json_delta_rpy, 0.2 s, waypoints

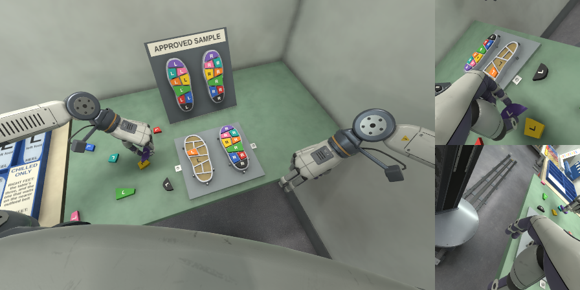R 365 -188 107, 0 1 -100, -49 87 1, 86, tips 15 -4 124, 24 98 126, 6 98 126, -10 40 66, -22 39 60. L 393 301 76, -1 1 -100, -15 99 1, 10, tips 15 -29 124, 15 -63 125, 6 -45 63, -10 -42 56, -22 -42 51. Base. Head 10 57. Camera 118 12 625, 53 9 -84, 17 -99 0

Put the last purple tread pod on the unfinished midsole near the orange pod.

{"right": {"position": {"x": 0.1, "y": 0.0, "z": 0.0}, "thumb": {"thumb_x": 0.0, "thumb_y": -0.5, "thumb_z": 0.0}, "index": {"index_x": 0.0, "index_y": 0.2, "index_z": 0.0}, "middle": {"middle_x": 0.0, "middle_y": 0.7, "middle_z": -0.1}, "ring": {"ring_x": 0.0, "ring_y": 0.1, "ring_z": 0.1}, "little": {"little_x": 0.2, "little_y": 0.4, "little_z": -0.3}}, "left": {"position": {"x": 21.8, "y": -25.6, "z": -0.5}, "rotation": {"roll": 0.0, "pitch": -0.5, "yaw": 18.2}, "grip": 0.00, "thumb": {"thumb_x": 0.9, "thumb_y": -8.9, "thumb_z": -2.5}, "index": {"index_x": 1.3, "index_y": 9.1, "index_z": -2.6}, "middle": {"middle_x": -0.1, "middle_y": 0.5, "middle_z": 0.7}, "ring": {"ring_x": -0.1, "ring_y": -0.5, "ring_z": -0.5}, "little": {"little_x": 0.3, "little_y": 0.1, "little_z": -0.1}}}
